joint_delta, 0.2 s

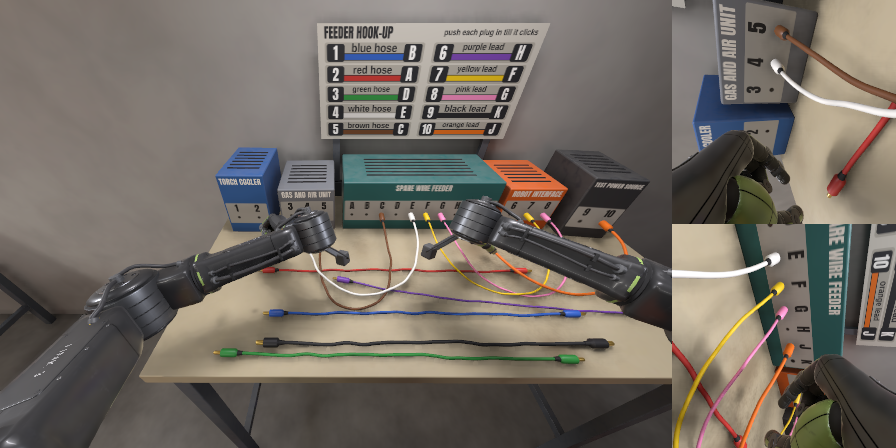R joints 77 50 -80 102 26 -94 32, 563 -357 103, 2 -71 -71, 100 2 1, 14, tips 15 26 124, 15 67 125, 6 43 74, -10 40 66, -22 39 60. L joints 68 19 -73 92 13 -115 37, 555 175 79, -2 70 -71, -100 -5 -1, 13, tips 15 -27 124, 15 -67 125, 6 -43 74, -10 -40 66, -21 -40 59. Torso joints 394. Base. Camera 110 0 516, 79 1 -62, 1 -100 0

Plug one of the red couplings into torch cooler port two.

R500500500500500501500501t500500500i500500500m500500500r500500500l500500500 L471499487485481525517500t501500500i500500500m500500500l500500500 B500500500
